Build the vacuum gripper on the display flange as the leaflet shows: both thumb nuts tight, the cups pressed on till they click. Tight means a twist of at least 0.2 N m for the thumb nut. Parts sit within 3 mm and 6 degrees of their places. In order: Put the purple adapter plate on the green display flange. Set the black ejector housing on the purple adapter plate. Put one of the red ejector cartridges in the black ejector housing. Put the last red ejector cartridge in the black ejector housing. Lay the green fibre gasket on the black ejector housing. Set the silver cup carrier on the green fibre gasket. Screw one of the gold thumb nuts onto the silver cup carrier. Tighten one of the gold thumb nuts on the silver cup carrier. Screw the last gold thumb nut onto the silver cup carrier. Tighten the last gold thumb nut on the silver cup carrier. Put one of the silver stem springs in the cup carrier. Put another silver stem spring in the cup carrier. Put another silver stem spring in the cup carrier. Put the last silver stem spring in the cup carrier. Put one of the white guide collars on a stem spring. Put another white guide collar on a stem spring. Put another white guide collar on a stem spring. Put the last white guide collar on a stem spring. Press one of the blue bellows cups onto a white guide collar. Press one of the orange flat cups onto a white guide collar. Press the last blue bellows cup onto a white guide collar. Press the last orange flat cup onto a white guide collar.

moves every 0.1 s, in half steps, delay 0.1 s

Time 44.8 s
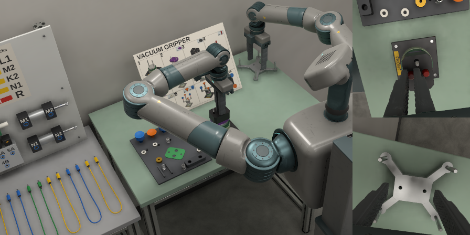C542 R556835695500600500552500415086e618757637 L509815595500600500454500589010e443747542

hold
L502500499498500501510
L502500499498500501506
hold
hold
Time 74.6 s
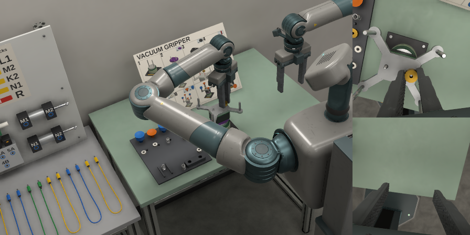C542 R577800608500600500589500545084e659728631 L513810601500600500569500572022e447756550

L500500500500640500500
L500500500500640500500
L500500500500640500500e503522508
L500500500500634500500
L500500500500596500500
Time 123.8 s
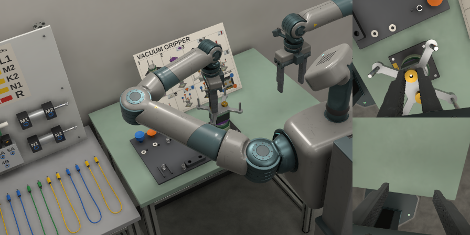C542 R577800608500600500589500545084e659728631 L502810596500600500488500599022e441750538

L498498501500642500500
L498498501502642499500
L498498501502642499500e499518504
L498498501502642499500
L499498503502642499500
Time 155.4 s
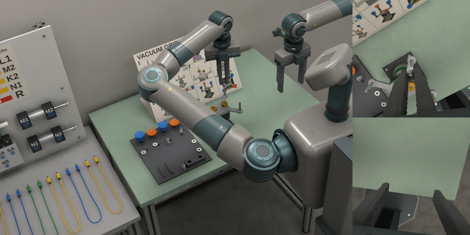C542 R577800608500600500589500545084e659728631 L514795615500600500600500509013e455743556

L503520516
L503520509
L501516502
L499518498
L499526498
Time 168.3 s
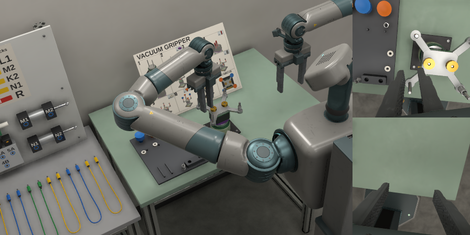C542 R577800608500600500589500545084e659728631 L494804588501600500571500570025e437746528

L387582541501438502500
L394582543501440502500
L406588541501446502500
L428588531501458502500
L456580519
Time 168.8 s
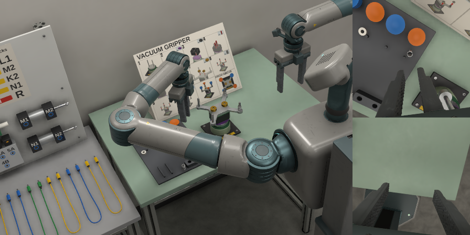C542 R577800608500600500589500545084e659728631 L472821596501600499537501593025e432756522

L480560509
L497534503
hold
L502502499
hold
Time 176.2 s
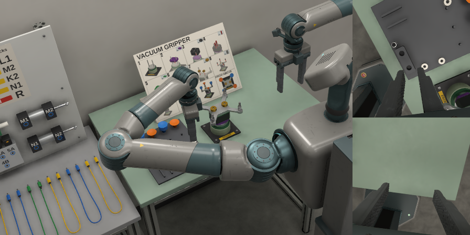C542 R577800608500600500589500545084e659728631 L479813558500600500478500598025e428754494

L437590433501454502500
L453578449499466503500
L472564467499480503500
L488540485
L498520494500496500500
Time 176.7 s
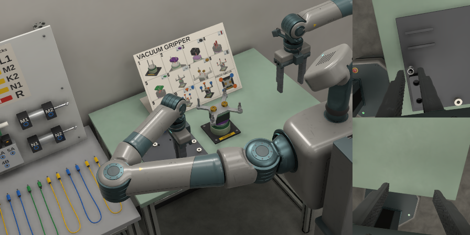C542 R577800608500600500589500545084e659728631 L469829548500600500454500589025e427765474

L501506497
hold
hold
hold
L504498499501496502500
L504498501501490502500
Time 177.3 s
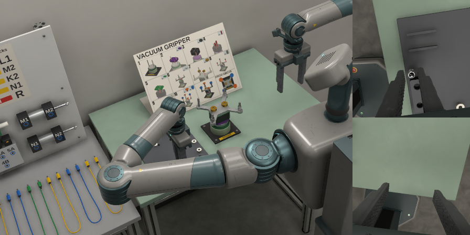C542 R577800608500600500589500545084e659728631 L468831547500600500453500588025e427767473

L504500501501486502500
L504500501500486500500
L504500499500486500500
L504502499500486500500
L504512499e501494502
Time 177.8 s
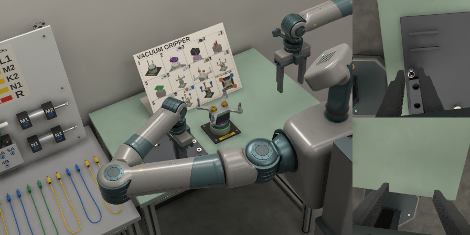C542 R577800608500600500589500545084e659728631 L469831547500600500447500585025e427767473

L504524499500494500500e499498504
L504528499
L504526499
L502518499
hold
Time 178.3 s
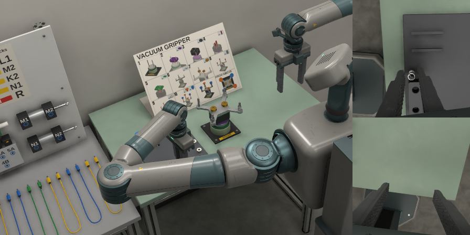C542 R577800608500600500589500545084e659728631 L469836547500600500443500582025e427767474

hold
hold
L502498499500500500475
hold
L502498499
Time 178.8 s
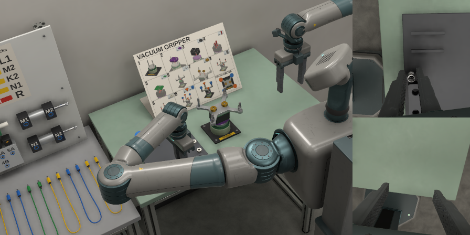C542 R577800608500600500589500545084e659728631 L469837547500600500443500582013e427767474

hold
L504494499
L504470501
L508442510
L519418538
L535410570
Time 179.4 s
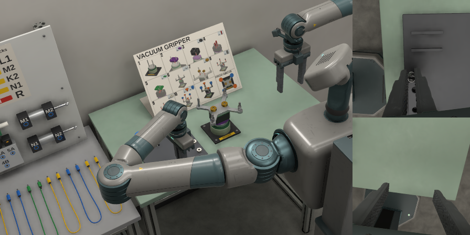C542 R577800608500600500589500545084e659728631 L469834548500600500443500582013e427766474

L548410596
L555414610e508434645
L556416614
L556418614
L556418614
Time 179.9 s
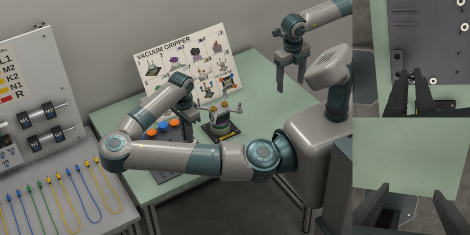C542 R577800608500600500589500545084e659728631 L477817565500600499443501582013e428755497

L556418614
L556418614
L554422608e552442613
L546436590
L534450569
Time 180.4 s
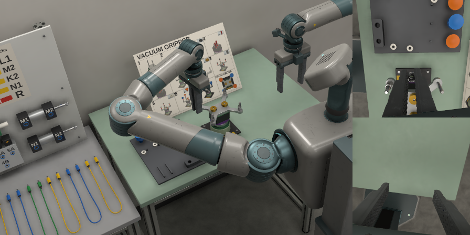C542 R577800608500600500589500545084e659728631 L488801588500600499443501582013e435743523

L521468542
hold
hold
hold
hold
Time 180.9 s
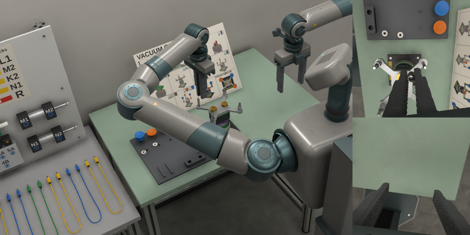C542 R577800608500600500589500545084e659728631 L492794598500600500443500582013e441738532

L504498499
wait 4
L501498497
hold
L501498496
hold
L501498497
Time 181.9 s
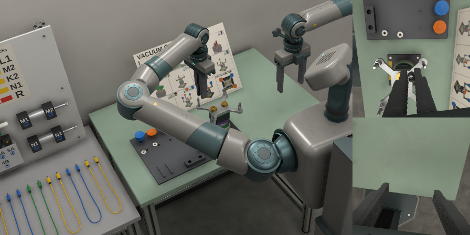C542 R577800608500600500589500545084e659728631 L492794598500600500443500582013e441738532

hold
hold
L488502515
L474504528
L469510534
L476514527
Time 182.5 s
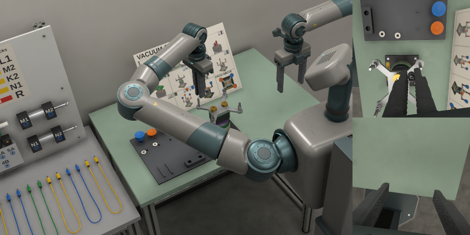C542 R577800608500600500589500545084e659728631 L490795600500600500443500582013e441739532

L487518517
L494518508
L501518502
L501518497
L501526497
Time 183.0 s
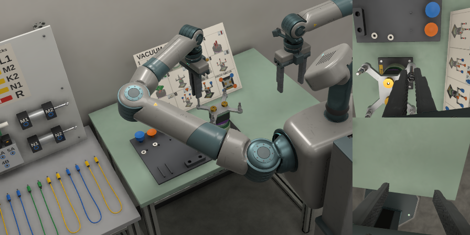C542 R577800608500600500589500545084e659728631 L487798603500600500443500582013e440742534

L501536497
L502546499e497516503
L502548499e497518503
L502540499e497516503
L502528499
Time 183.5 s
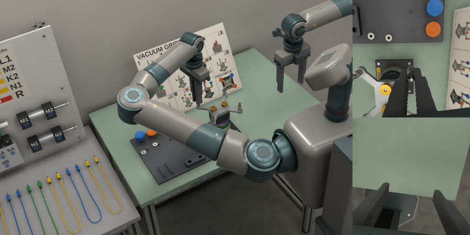C542 R577800608500600500589500545084e659728631 L487807603500600500443500582013e440745534

L501514497
hold
hold
hold
L502500499500500500510
L502500499500500500509
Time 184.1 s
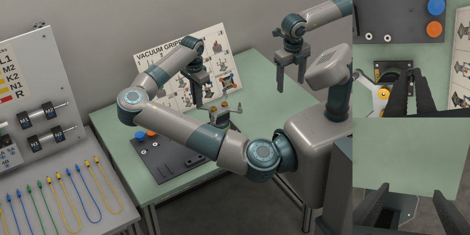C542 R577800608500600500589500545084e659728631 L487809603500600500443500582013e439746533

hold
hold
L501492497
L501468497
L494448494
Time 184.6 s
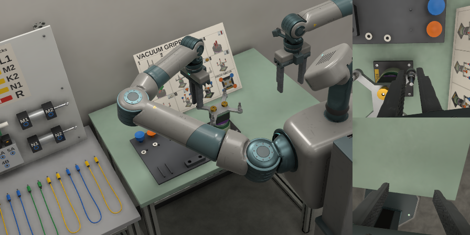C542 R577800608500600500589500545084e659728631 L487809603500600500443500582022e439746534

L464458476
L428488457501500502508
L397522440
L381542431e457538401
L378550430
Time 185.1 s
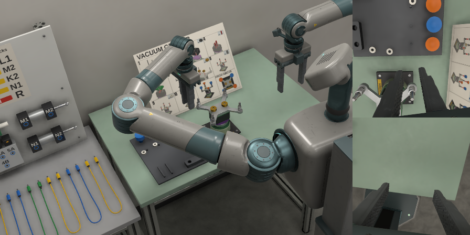C542 R577800608500600500589500545084e659728631 L476806597500600500443500582030e436747525

L378550430
L380550429
L380552429
L380552429
L381552431e488536409
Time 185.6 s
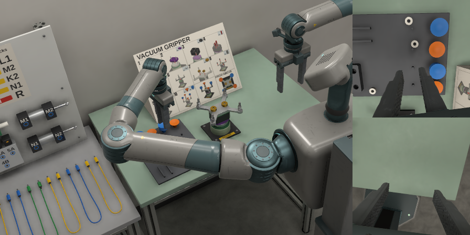C542 R577800608500600500589500545084e659728631 L451817583500600500443500582030e428756504

L389560437e492532422
L403568445
L434572462
L462566477
L487546492
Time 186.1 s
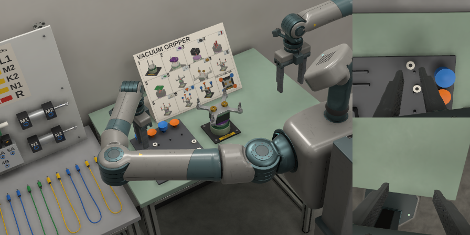C542 R577800608500600500589500545084e659728631 L431830572500600500443500582030e426763488

L499524496
hold
L503498497500498500500
hold
hold
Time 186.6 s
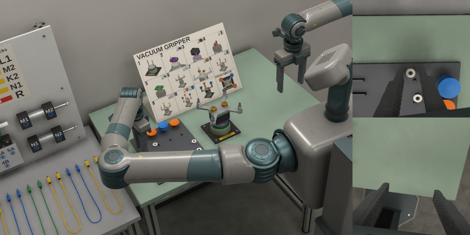C542 R577800608500600500589500545084e659728631 L430835572500600500442500582030e426765486

L502498499500496500500
L504498499500492500500
L504500499500488500500
L504500499500486500500
L504500499500486500500
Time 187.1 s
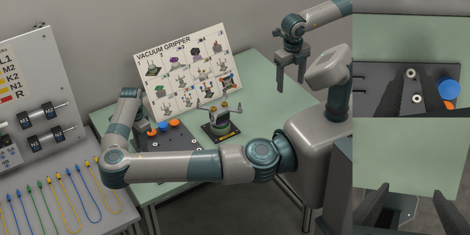C542 R577800608500600500589500545084e659728631 L430835572500600500439500579030e426765486

L504500499500486500500
L504508499500488500500
L504514499
L504520499
L502520499
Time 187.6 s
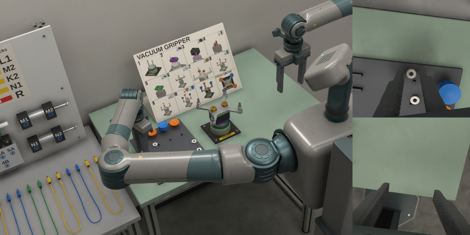C542 R577800608500600500589500545084e659728631 L430837572500600500432500574030e426766487

L502514499
hold
hold
hold
L504498499501500502470
hold
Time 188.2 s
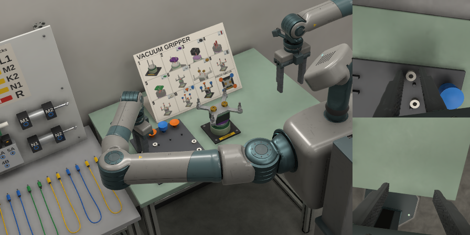C542 R577800608500600500589500545084e659728631 L430839572500600500432500574030e426767487

hold
hold
L502482499
L504454499
L515420501e501474504
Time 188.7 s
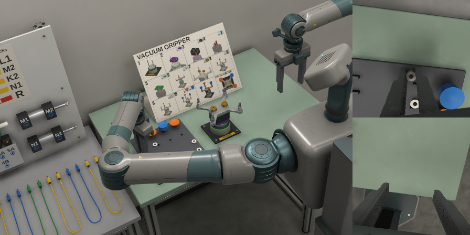C542 R577800608500600500589500545084e659728631 L431839572500600500432500574017e426767487

L537394504e502464512
L565386509
L594394514499500498500
L614410518
L627420519
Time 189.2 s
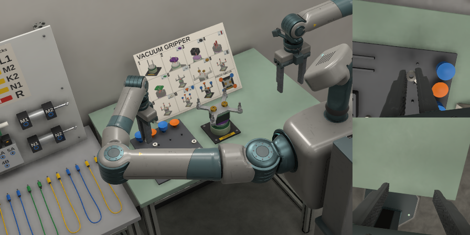C542 R577800608500600500589500545084e659728631 L438821573499600501432499573017e427761489

L634428521e510452566
L638434520
L641440521
L643446522
L644452524
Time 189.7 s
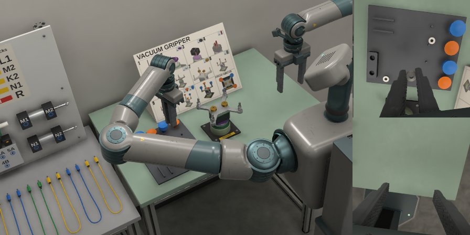C542 R577800608500600500589500545084e659728631 L464807577499600500432499573017e429752501

L646460524e535448602
L648466523e543446606
L650474522e551446609
L650480522e558448611
L648484523
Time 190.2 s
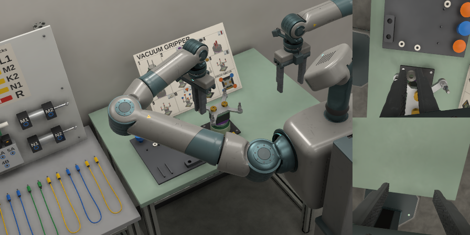C542 R577800608500600500589500545084e659728631 L493799582499600500432500573017e436741521

L632488520
L605490517
L573492511
L542494505
hold
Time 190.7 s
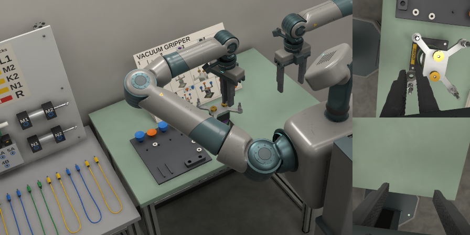C542 R577800608500600500589500545084e659728631 L517796586500600500432500573017e447733540

hold
hold
hold
L522502516
L540504531
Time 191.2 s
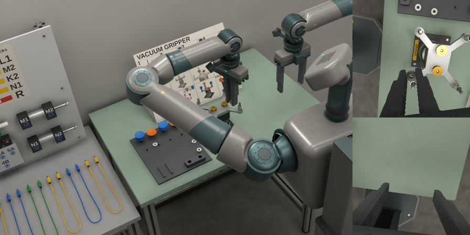C542 R577800608500600500589500545084e659728631 L520796587500600500432500574017e448732541

L549510538
L541516532
L526518519
L513518506
L504518499
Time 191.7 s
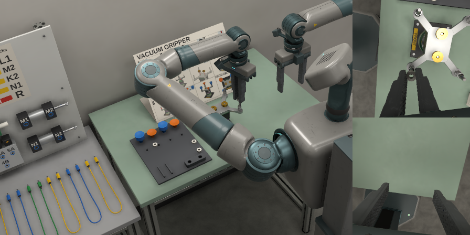C542 R577800608500600500589500545084e659728631 L527799593500600500432500573017e454732549

L501518497
L501524497e499510504
L502528499
L501528497
L499522498
